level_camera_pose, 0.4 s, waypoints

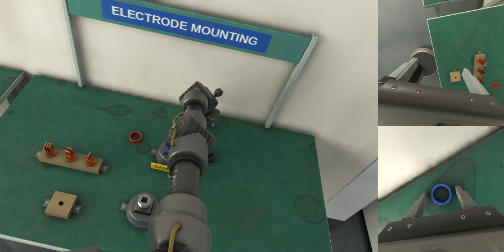R 189 886 789, 19 91 38, 89 1 -45, 70. L -512 641 357, 0 100 0, 53 0 85, 110. Camera 903, 11 76 64, 99 -14 0
R547722447519591538589501455070 L372660339500600500553500585110

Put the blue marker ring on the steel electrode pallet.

R547722447519591538589500455011
